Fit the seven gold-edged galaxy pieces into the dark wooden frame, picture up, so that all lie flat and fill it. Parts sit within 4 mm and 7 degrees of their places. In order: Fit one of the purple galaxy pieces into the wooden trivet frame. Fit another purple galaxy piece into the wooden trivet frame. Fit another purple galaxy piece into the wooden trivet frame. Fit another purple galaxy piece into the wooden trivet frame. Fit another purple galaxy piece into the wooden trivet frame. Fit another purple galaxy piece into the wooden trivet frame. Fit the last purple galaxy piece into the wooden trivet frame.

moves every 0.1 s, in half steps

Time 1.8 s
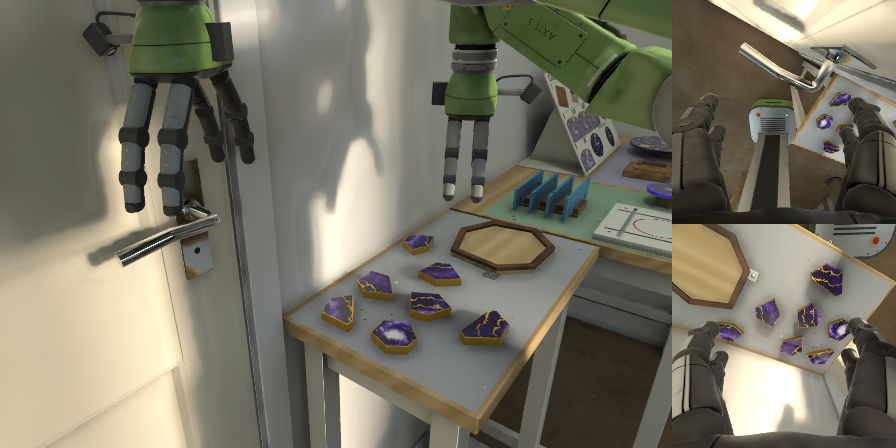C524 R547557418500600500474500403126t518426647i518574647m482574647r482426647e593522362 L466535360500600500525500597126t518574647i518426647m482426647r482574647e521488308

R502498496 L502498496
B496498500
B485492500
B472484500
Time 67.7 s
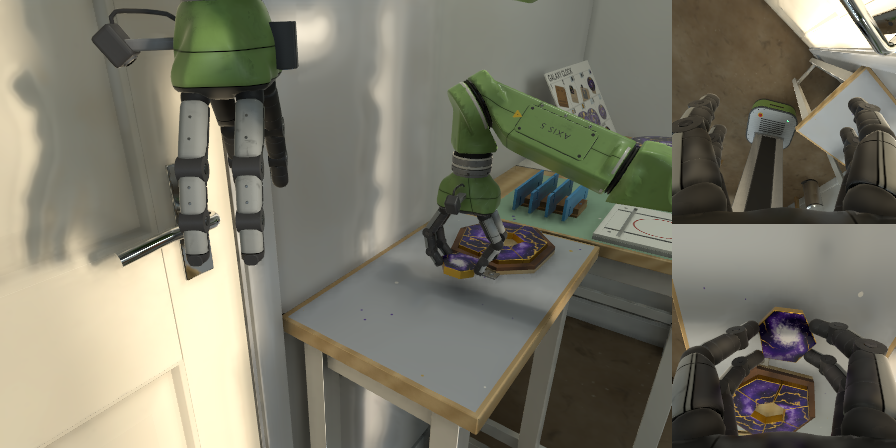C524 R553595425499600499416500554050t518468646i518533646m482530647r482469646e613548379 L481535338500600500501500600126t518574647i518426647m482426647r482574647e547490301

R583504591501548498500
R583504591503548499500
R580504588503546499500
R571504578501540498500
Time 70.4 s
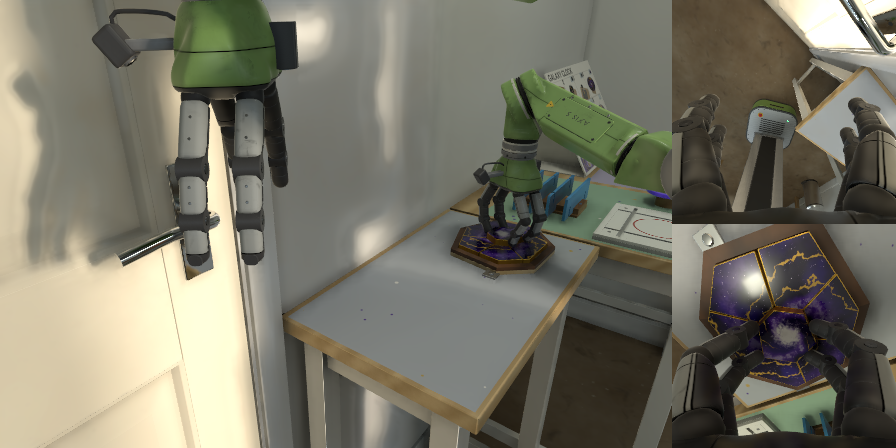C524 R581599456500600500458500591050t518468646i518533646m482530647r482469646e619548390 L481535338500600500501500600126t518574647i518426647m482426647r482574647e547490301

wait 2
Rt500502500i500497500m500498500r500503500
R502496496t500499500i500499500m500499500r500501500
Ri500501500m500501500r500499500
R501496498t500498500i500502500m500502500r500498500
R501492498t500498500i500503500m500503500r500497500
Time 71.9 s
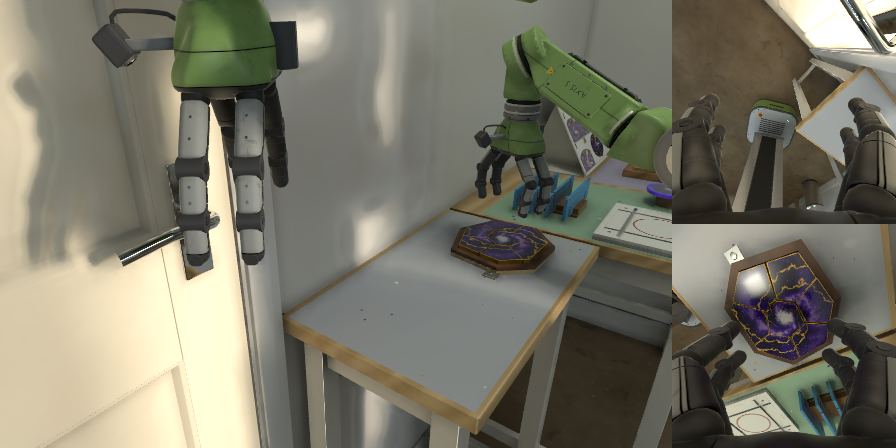C524 R579581456499600501458499591088t518448646i518552647m482551647r482448647e617543392 L481535338500600500501500600126t518574647i518426647m482426647r482574647e547490301

R489458495
R493470497
R497482497
Re497478501
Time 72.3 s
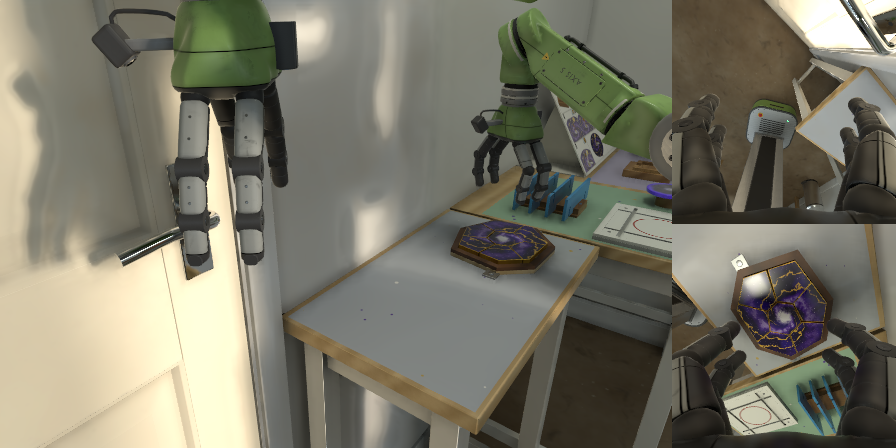C524 R577575455500600500458500591088t518448646i518552647m482552647r482448647e615540393 L481535338500600500501500600126t518574647i518426647m482426647r482574647e547490301

Re498482499
Re498484499
R501496498500500500500
hold
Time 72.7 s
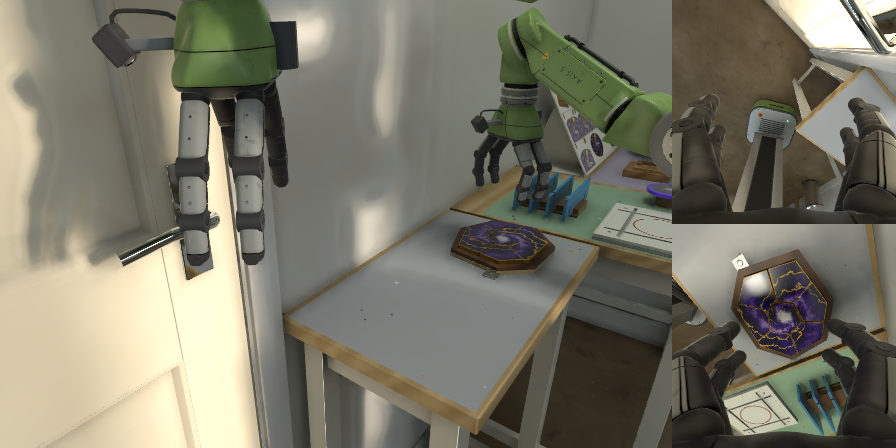C524 R577575455500600500458500591088t518448646i518552647m482552647r482448647e615539393 L481535338500600500501500600126t518574647i518426647m482426647r482574647e547490301

hold
hold
hold
hold
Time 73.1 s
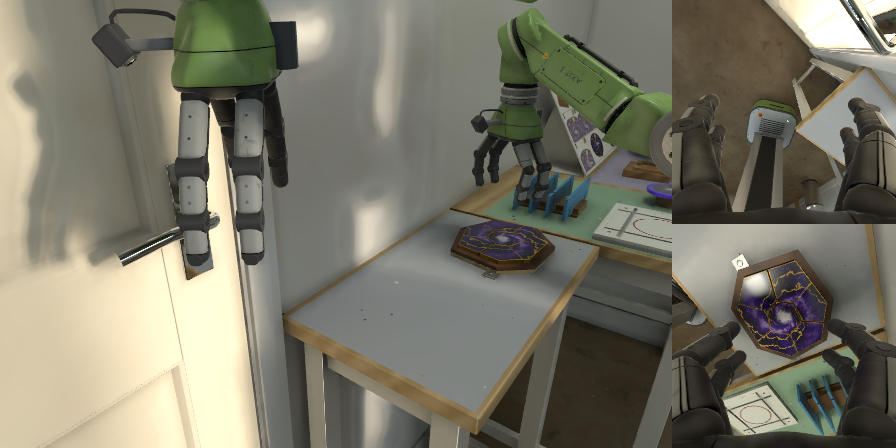C524 R577575455500600500458500591088t518448646i518552647m482552647r482448647e615539393 L481535338500600500501500600126t518574647i518426647m482426647r482574647e547490301

hold
hold
hold
hold
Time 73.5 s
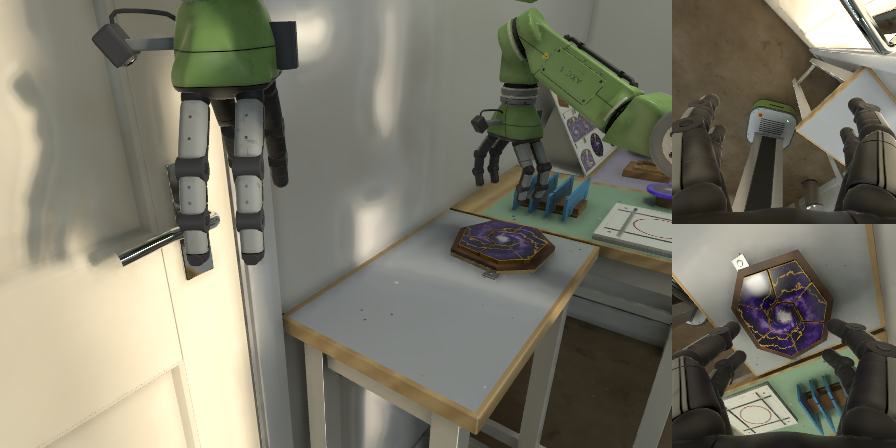C524 R577575455500600500458500591088t518448646i518552647m482552647r482448647e615539393 L481535338500600500501500600126t518574647i518426647m482426647r482574647e547490301

done
